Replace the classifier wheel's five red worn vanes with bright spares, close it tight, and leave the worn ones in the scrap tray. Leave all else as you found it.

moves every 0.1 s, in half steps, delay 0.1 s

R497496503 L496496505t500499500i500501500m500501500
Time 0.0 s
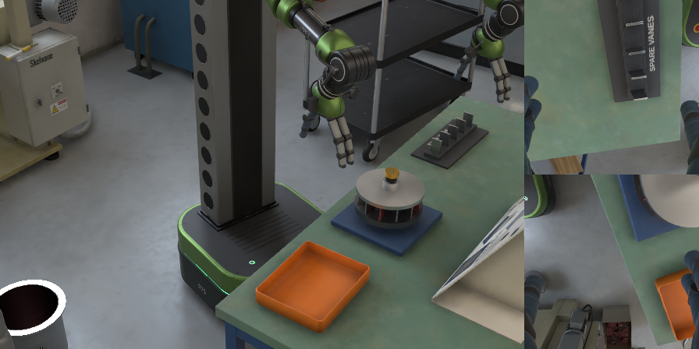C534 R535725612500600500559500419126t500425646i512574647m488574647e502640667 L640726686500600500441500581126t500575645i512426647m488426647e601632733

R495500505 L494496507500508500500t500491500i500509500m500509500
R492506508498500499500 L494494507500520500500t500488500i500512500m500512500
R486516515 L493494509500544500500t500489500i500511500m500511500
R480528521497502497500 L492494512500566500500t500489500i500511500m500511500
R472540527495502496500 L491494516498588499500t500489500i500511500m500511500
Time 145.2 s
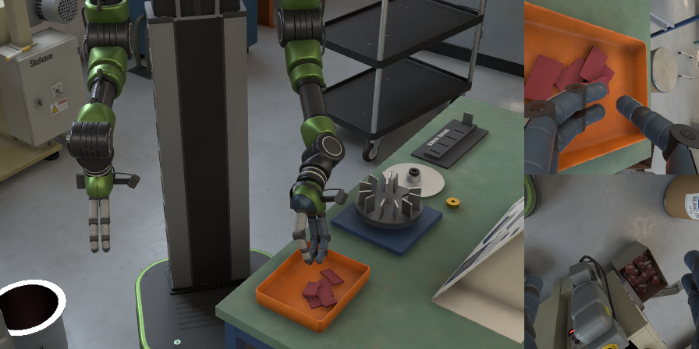C534 R415754571501596473511473404126t500425646i512574647m488574647e414678654 L525751549502571430445443440009t500513645i512487647m488487647e522678673

L584424563511500499500
L601444576515500498500i500499500m500499500
L610462582517500499500
L613478585518500497500
L615490588519500497500
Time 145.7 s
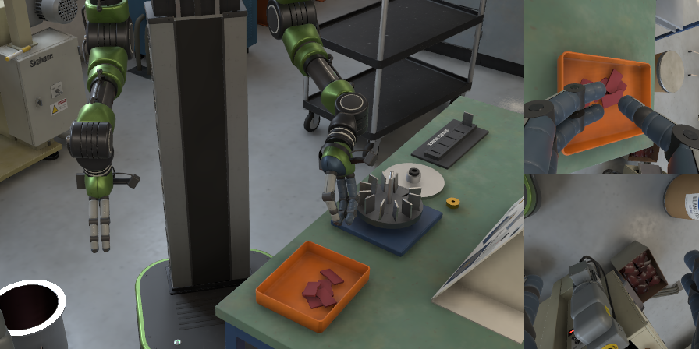C534 R415754571501596473511473404126t500425646i512574647m488574647e414678654 L542736562503577436444448435012t500515645i512486647m488486647e517678685

L617498588519502497500
L617504588519502499500
L615508588517502499500t500501501
L612510589517500499500
L609510595519500497500
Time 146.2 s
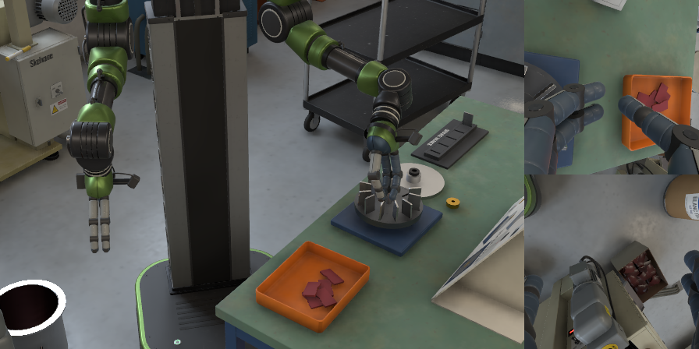C534 R415754571501596473511473404126t500425646i512574647m488574647e414678654 L567735581503584446443458430012t500515645i512486647m488486647e515678681

L608508596519502497500
L603508601519502497500
L600510604519502497500
L595510607519502499500
L592510611519502499500
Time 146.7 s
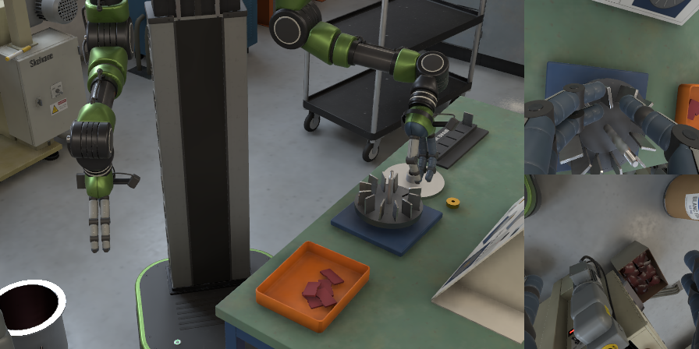C534 R415754571501596473511473404126t500425646i512574647m488574647e414678654 L590738602505591458441468425013t500516646i512486647m488486647e521678675

L587508613519502499500
L581508618519502497500
L576508621519504497500
L572510624519504499500
L567510625519502499500
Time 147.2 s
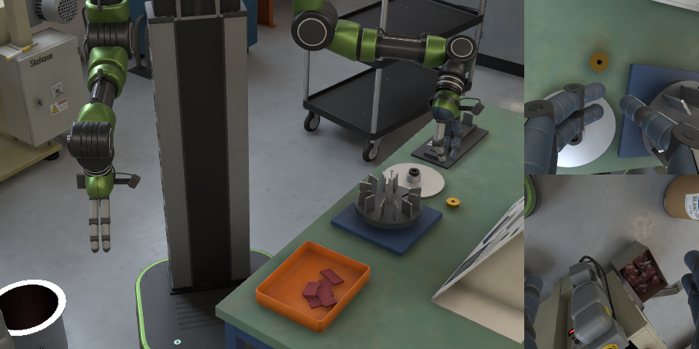C534 R415754571501596473511473404126t500425646i512574647m488574647e414678654 L610740630505596472440481422013t500516646i512486647m488486647e535677673

L564508628519502499500
L560508629518502497500
L555508631518502495500
L550508632517502490500
L546508633518502488500
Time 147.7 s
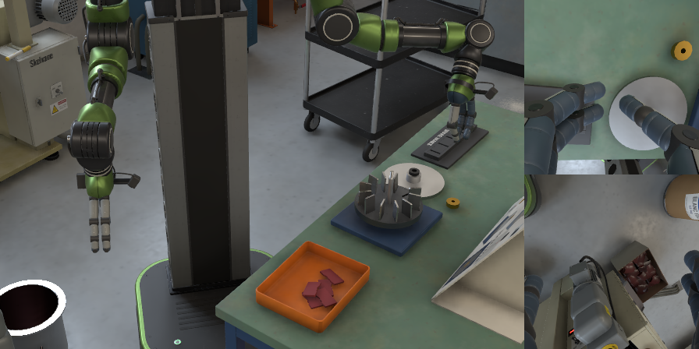C534 R415754571501596473511473404126t500425646i512574647m488574647e414678654 L624743658507599485439492421013t500516646i512486647m488486647e546675676

L545508635519502491500
L546508633520502495500
L548508634518502501500
L548510632519502507500
L546514625516502509500
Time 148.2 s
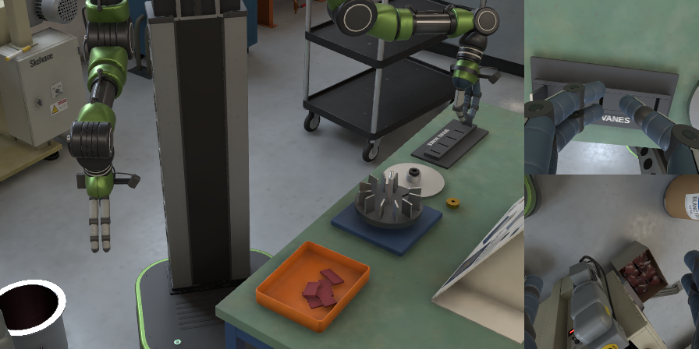C534 R415754571501596473511473404126t500425646i512574647m488574647e414678654 L633745684511599497439504421013t500516646i512486647m488486647e555672682

L539516613514502508500
L526520584511502505500
L516522554
L506516524
L501506511502500499500
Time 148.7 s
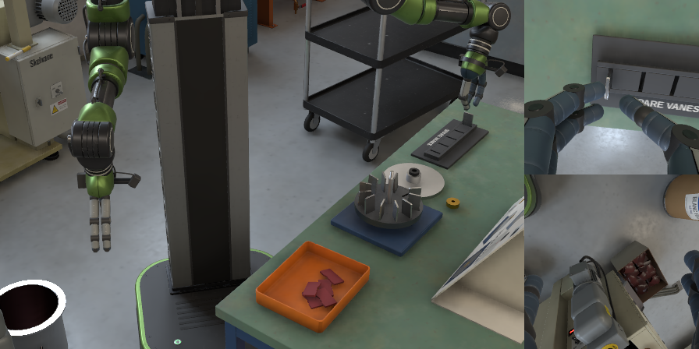C534 R415754571501596473511473404126t500425646i512574647m488574647e414678654 L641749706505600506437508423013t500516646i512486647m488486647e572662691

hold
hold
hold
L498510499
L501520498
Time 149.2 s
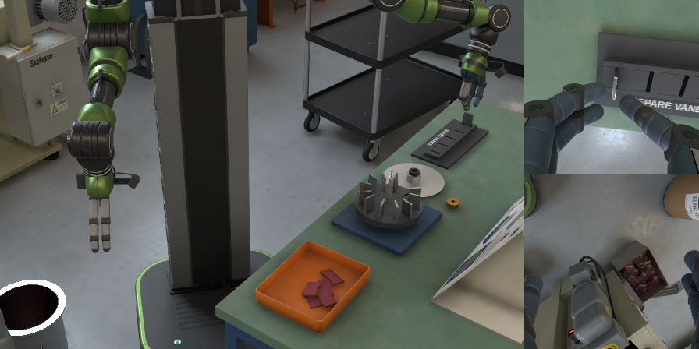C534 R415754571501596473511473404126t500425646i512574647m488574647e414678654 L641750708506600507437509423013t500516646i512486647m488486647e573662692

L501530496
L501534496501502498500
L501534498501502496500
L498530499502500494500t500495500i500505500m500504500
Lt500494500i500506500m500505500
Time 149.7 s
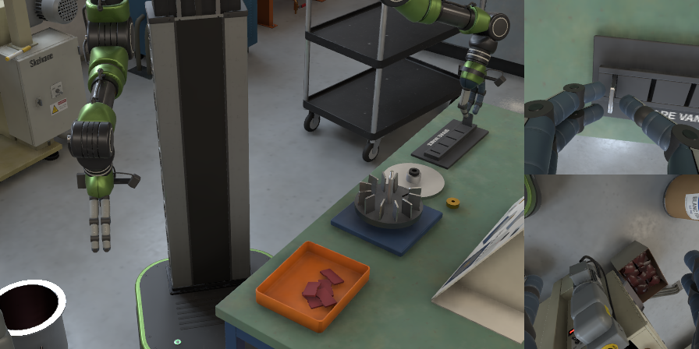C534 R415754571501596473511473404126t500425646i512574647m488574647e414678654 L642756707506600507437510423013t500516646i512486647m488486647e577659693

L498508501t500494500m500505500
Lt500494500i500506500m500505500
Lt500494500i500506500m500505500
Lt500498499i500502499m500501499
L498496499t500493496i500505497m500505497
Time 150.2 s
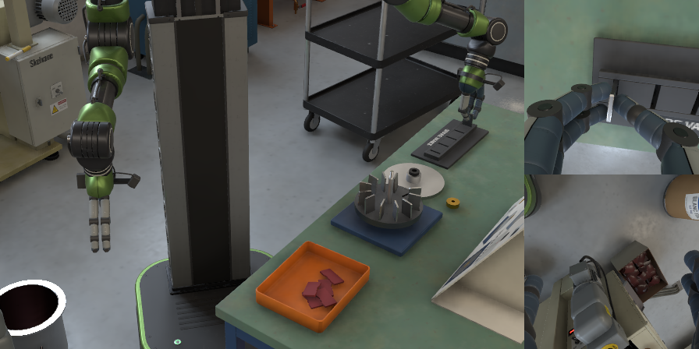C534 R415754571501596473511473404126t500425646i512574647m488574647e414678654 L642759707508599508437512423001t500509647i512492648m488491647e577658693

L496486499499500502500t500487493i500510495m500509496
L498472499499500504500t500483491i500513493m500513494
L496458499i500513494
L492448492499496502500t500485492
L478450467499488502500
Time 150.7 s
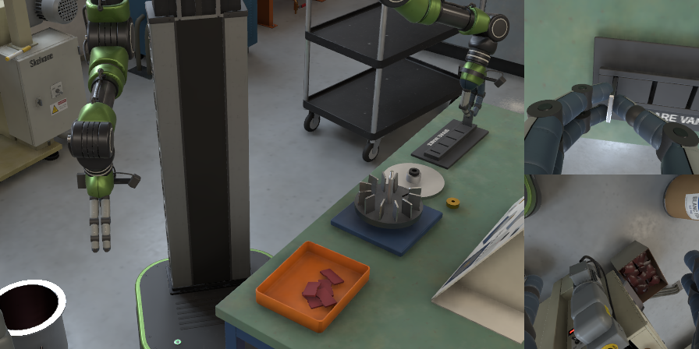C534 R415754571501596473511473404126t500425646i512574647m488574647e414678654 L642754707507599508437510423000t500508645i512492646m488492646e574661691

L463456440498476501500
L444464410498466501500
L433470390498458499500
L426474378498454499500
L425476375498452499500
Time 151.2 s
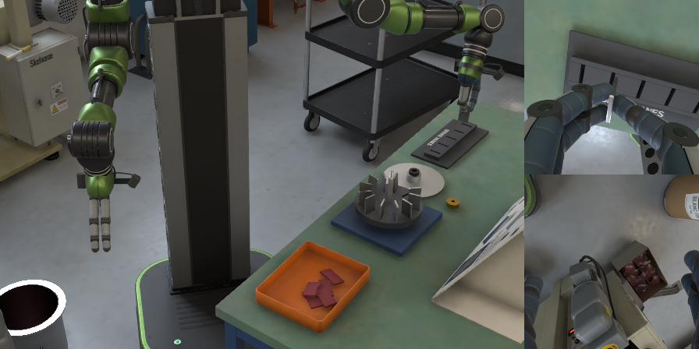C534 R415754571501596473511473404126t500425646i512574647m488574647e414678654 L634746693505600508452509413000t500508645i512492646m488492646e558671684

L425476375496452501500
L426478378496452501500
L426478378496452501500
L426478378498452501500
L427478376498452499500
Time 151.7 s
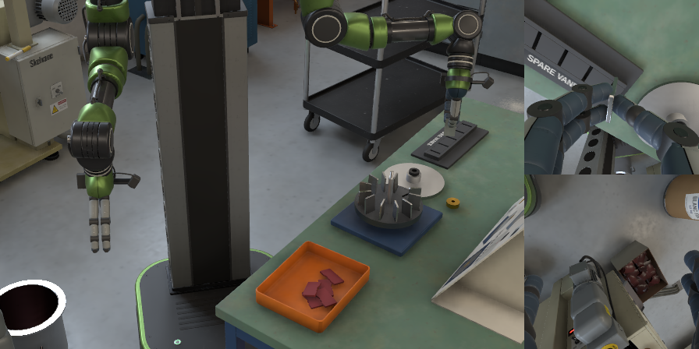C534 R415754571501596473511473404126t500425646i512574647m488574647e414678654 L619741666502600508486508401000t500508645i512493646m488492646e534678675

L426478378498452499500
L426478378498452499500
L426476378498452499500
L426478378500452500500
L428478378500452500500
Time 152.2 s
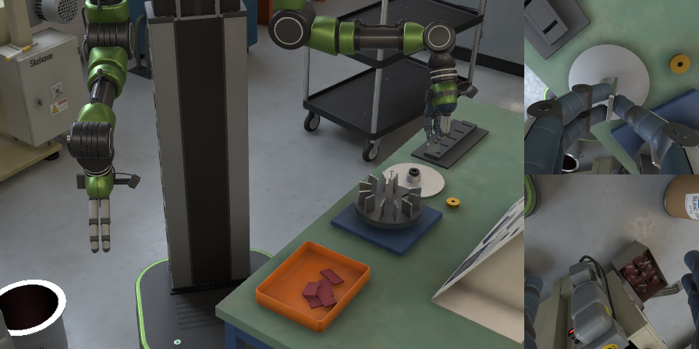C534 R415754571501596473511473404126t500425646i512574647m488574647e414678654 L603737639498600509521509403000t500508645i512493646m488492646e517678676

L429480381498452499500
L434482388498456499500
L445490408498464501500
L459500432498472501500
L477518463
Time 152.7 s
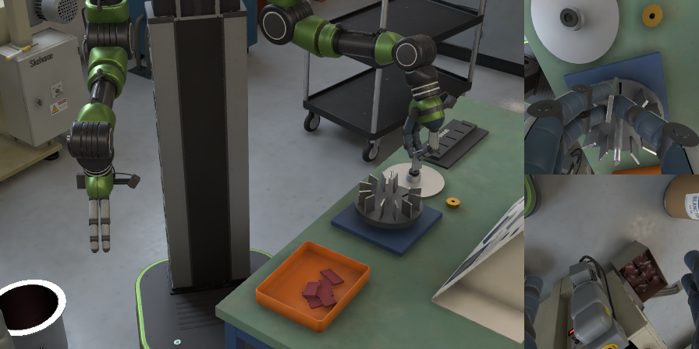C534 R415754571501596473511473404126t500425646i512574647m488574647e414678654 L588733614496600508552509415000t500508645i512493646m488492646e515678680

L488536484
L497544497500498500500
L499542502
L499528502
hold
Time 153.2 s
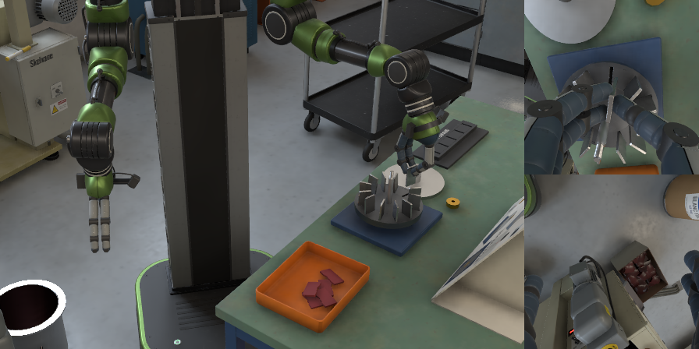C534 R415754571501596473511473404126t500425646i512574647m488574647e414678654 L585740609495600508558510419000t500508645i512492646m488492646e517678680

hold
hold
hold
L499500504500498500500t500486493i500513494m500513494
L498500508
L497504510501496502500
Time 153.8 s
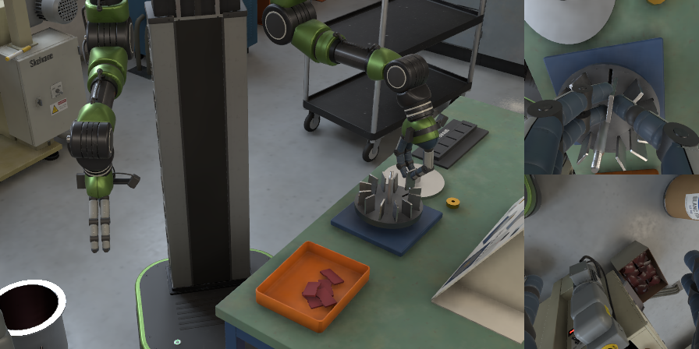C534 R415754571501596473511473404126t500425646i512574647m488574647e414678654 L585742609495600508558509419000t500508645i512493646m488492646e517678680

L497506512501496502500
L495508511503496503500
L496510507
L496512505
L499512502
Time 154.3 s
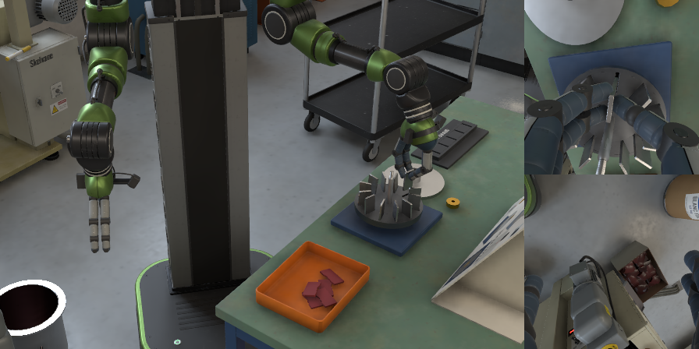C534 R415754571501596473511473404126t500425646i512574647m488574647e414678654 L584744611493599510560512421000t500508645i512493646m488492646e516678680

L499512502
L499512502
L499514502
L499514502
L499512502
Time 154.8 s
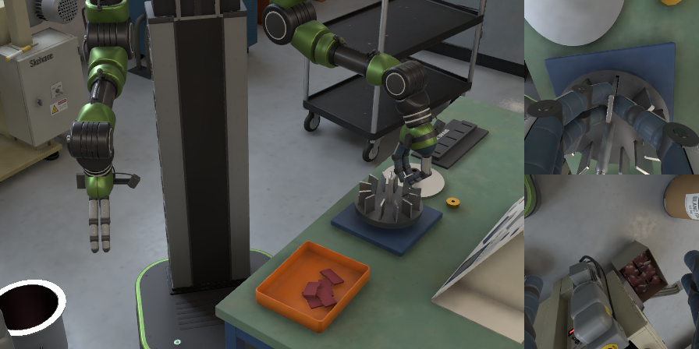C534 R415754571501596473511473404126t500425646i512574647m488574647e414678654 L584747611493599510560512421000t500508645i512493646m488492646e516678680

L499512502
L499512502
L499514502
hold
hold
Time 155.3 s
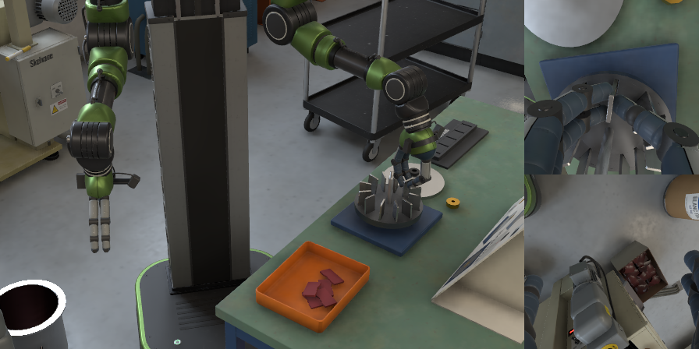C534 R415754571501596473511473404126t500425646i512574647m488574647e414678654 L585750611493599510560512421000t500508645i512493646m488492646e517678679

hold
L499500502t500492497i500508497m500508497
L499496502t500499500i500501500m500501500
L499494502t500501500i500499500m500499500
L499490502t500502500i500497500m500497500
L499480502t500503499i500497499m500497499
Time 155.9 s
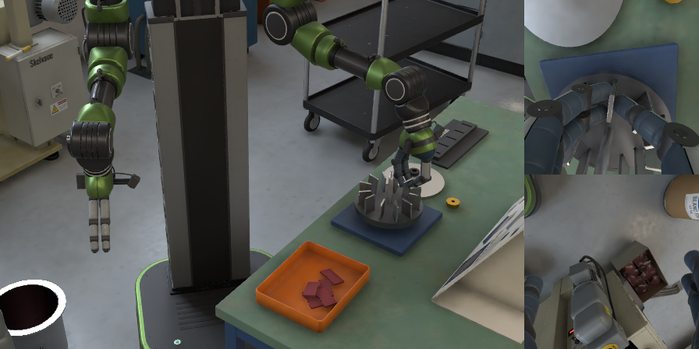C534 R415754571501596473511473404126t500425646i512574647m488574647e414678654 L585749611493599510560512421001t500509646i512491647m488491647e517678679

L501468504
L503462513498504499500i500498500m500499500
L505466526496508499500t500505500i500495500m500496500
L514484554494520498500t500513501i500487501m500488501
L523502581492530498500t500519500i500481500m500481500
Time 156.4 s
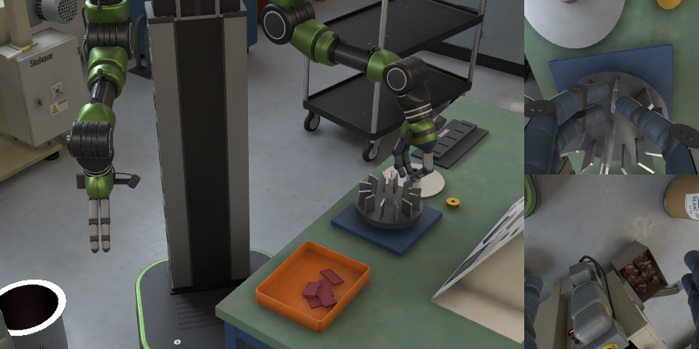C534 R415754571501596473511473404126t500425646i512574647m488574647e414678654 L585743613494599509558511420008t500513645i512488646m488488646e515678680

L533522607490540497500t500516500
L535534620489544495500m500490500
L534542615489544495500
L530544602490540493500
L523540575493530494500
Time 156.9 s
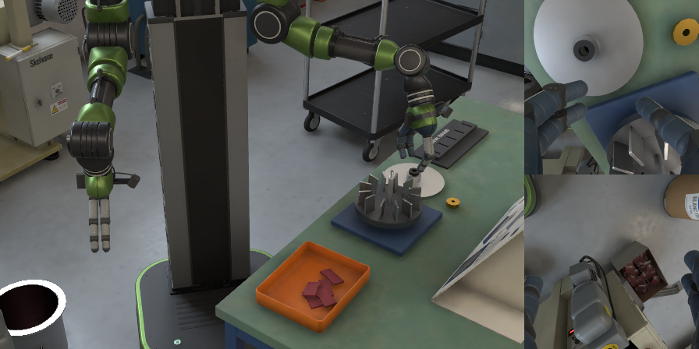C534 R415754571501596473511473404126t500425646i512574647m488574647e414678654 L592749636497600502532503405045t500532645i512469646m488470646e508677679

L514534547497518495500
L508522523
hold
hold
hold
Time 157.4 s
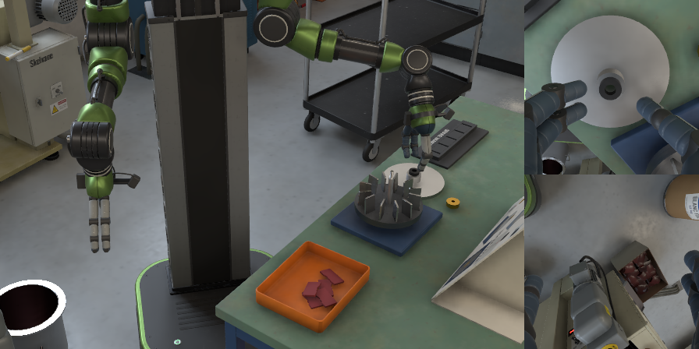C534 R415754571501596473511473404126t500425646i512574647m488574647e414678654 L595754644500600500522500402046t500532645i512469646m488470646e509678677

hold
L498512501500502500500
L498528501
L498542501
L499548502
L499544502
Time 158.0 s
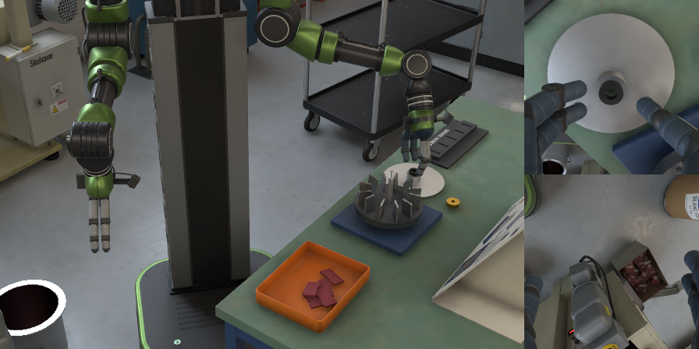C534 R415754571501596473511473404126t500425646i512574647m488574647e414678654 L595758644500600500521500402046t500532645i512469646m488470646e510678677

L499538502t500496500i500504500m500504500
L498522501t500489500i500512500m500512500
Lt500489500
Lt500498500i500502500m500502500
Lt500488496i500508497m500508497
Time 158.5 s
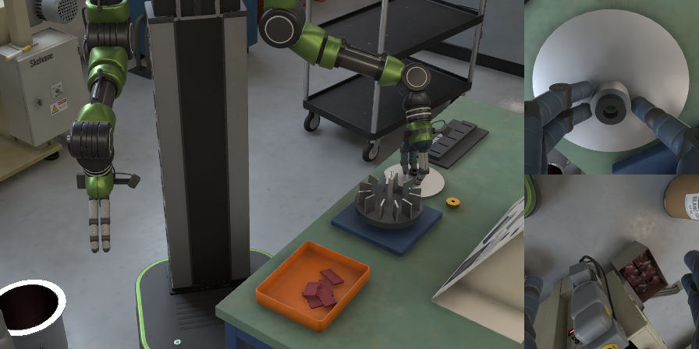C534 R415754571501596473511473404126t500425646i512574647m488574647e414678654 L595766644500600500521500402030t500525645i512477647m488478647e512678676

L499500502t500476489i500517493m500517493
Lt500468484i500525490m500525490
hold
L499496502i500526490m500525490
L499486502
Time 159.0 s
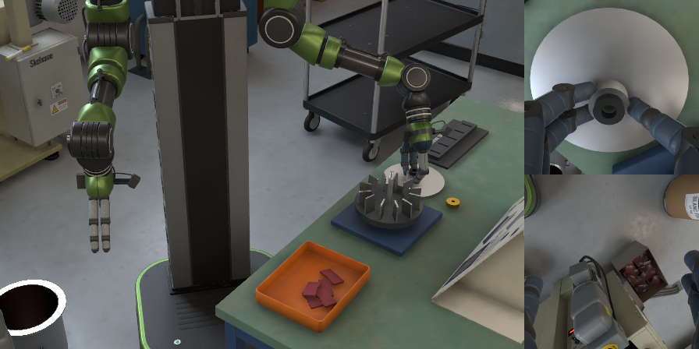C534 R415754571501596473511473404126t500425646i512574647m488574647e414678654 L595766644500600500521500402025t500521644i512478646m488480645e512678676

L498476501
L499462502t500471486
L498448501
L497428497500502500500
L494412492500504500500
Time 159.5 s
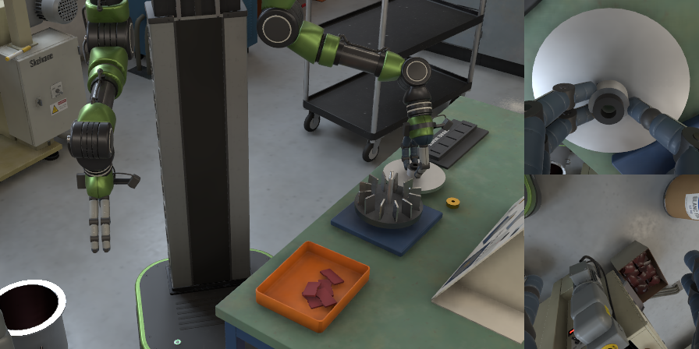C534 R415754571501596473511473404126t500425646i512574647m488574647e414678654 L595761644500600500521500402024t500521643i512478646m488480646e511678676

L488400482500510500500
L483398472500514500500
L474402458500520500500
L469410446500526500500
L461424433500530500500
